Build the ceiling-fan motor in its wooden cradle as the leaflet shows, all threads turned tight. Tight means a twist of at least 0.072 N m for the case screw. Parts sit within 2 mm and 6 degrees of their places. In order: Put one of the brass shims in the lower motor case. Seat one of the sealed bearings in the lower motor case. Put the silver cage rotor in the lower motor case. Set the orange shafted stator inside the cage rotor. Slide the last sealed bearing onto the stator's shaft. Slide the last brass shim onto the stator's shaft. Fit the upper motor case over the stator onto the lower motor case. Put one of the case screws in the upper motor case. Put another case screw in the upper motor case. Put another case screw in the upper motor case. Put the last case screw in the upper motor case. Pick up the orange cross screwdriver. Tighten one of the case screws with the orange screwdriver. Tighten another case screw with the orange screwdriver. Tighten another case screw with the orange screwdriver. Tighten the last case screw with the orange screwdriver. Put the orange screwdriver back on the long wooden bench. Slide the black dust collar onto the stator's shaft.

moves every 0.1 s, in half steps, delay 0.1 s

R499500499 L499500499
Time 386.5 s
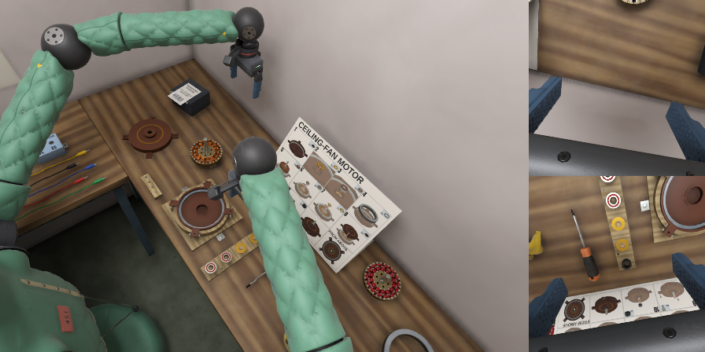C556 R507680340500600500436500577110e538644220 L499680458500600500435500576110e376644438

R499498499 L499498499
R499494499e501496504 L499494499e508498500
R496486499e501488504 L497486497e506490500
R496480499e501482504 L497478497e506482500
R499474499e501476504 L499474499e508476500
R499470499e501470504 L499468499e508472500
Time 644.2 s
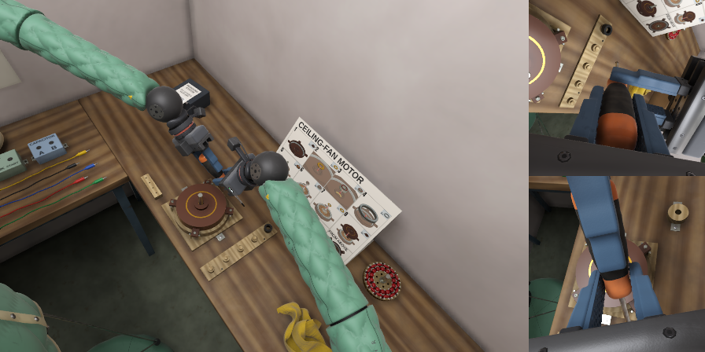C556 R486690371443574536551497586026e564655235 L484684373560572464561430462041e334608422

hold
hold
L492492500
L479476507
L465458518
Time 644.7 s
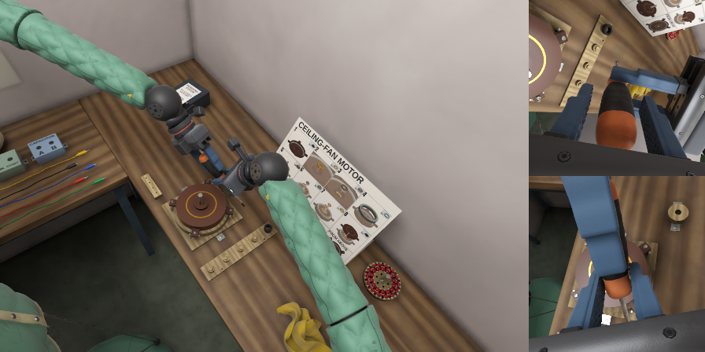C556 R486690371443574536551497586026e564655235 L482681374560571464561430463050e331607421

L450442527
R507504490494508500500 L460444542
R524514476482524499500 L487464558
R547528459466542500500 L517484574
R565538444450560501500 L532496584e530496513
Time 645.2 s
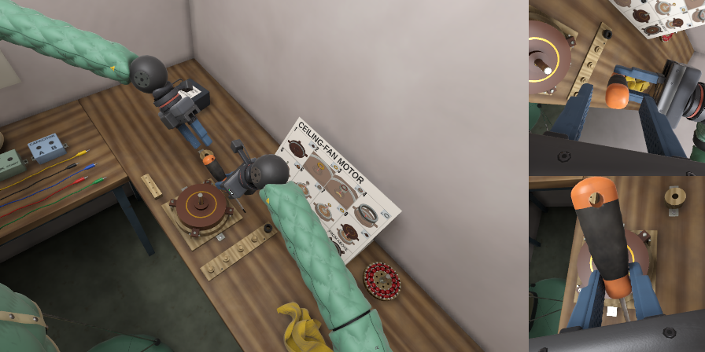C556 R491693366450579534566509575026e566652231 L476670388560571464561430462050e321606418

R574544435445572498500 L532500578e534496514
R577544429445578496500 L524500561e528498511
R577546427448582493500 L514498537
R578546428452586489500 L507498513
R578546428458588486500e513476473
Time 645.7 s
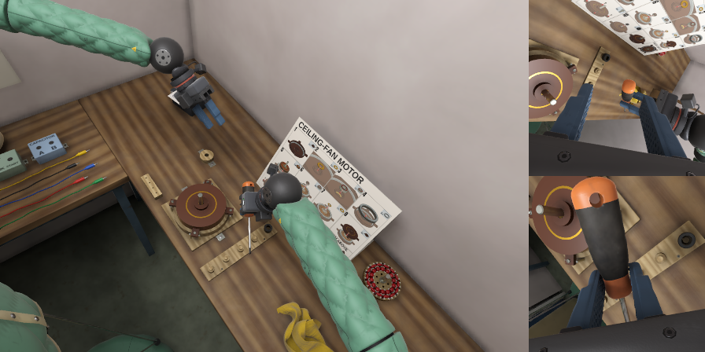C556 R514707346477596518597525492026e572644220 L482670402560571464561430463050e326605419

R579544429463588486500
R578546431469588483500
R574548432472584480500
R557554446477568483500
R531560469489538489500
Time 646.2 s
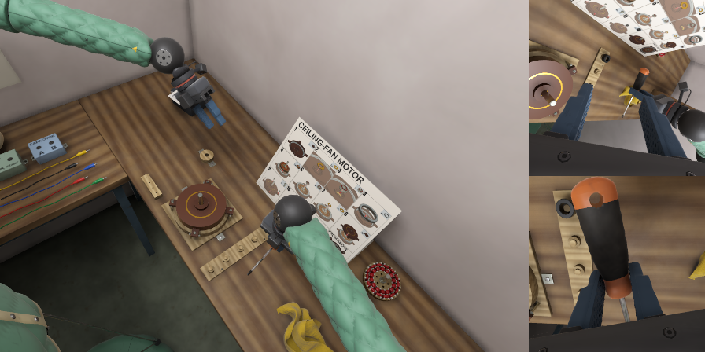C556 R532719331498600502569503428026e573643212 L482670402560572464561430462050e326605419

R511556486496514496500 L499500499
R500544494499504499500
R499536499
R499532499e494512508
R499532499e496510507
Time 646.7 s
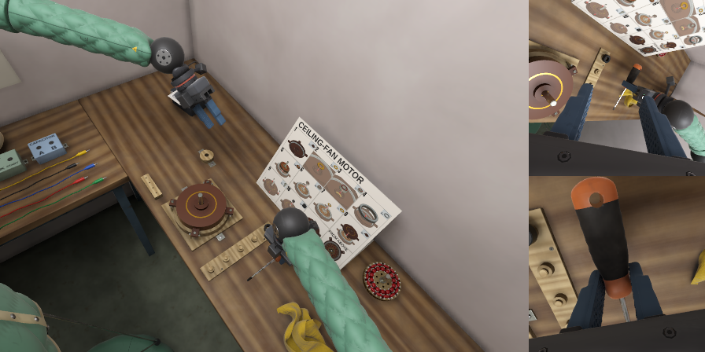C556 R533731329500600500564500423026e571648213 L482670402560571464561430463050e326605419

R500534497
R500534497
R499534496
R497534497
R500532497
